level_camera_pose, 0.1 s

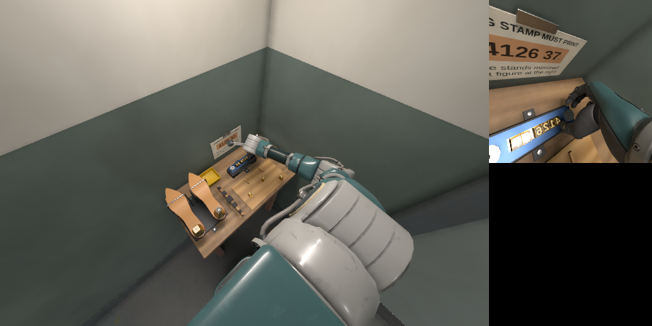R 28 712 562, -2 100 2, 11 -2 99, 36, tips 15 21 124, 24 72 125, 6 72 126, -10 41 66, -21 39 59. Base. Head -42 55. Camera 1580, 0 82 57, 100 0 0
R507678390498600502511498599036t500500500i500500500m500500500r500500500l500500500 B500500500 E500500

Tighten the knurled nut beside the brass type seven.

R507678390498600502511498599035m500500499
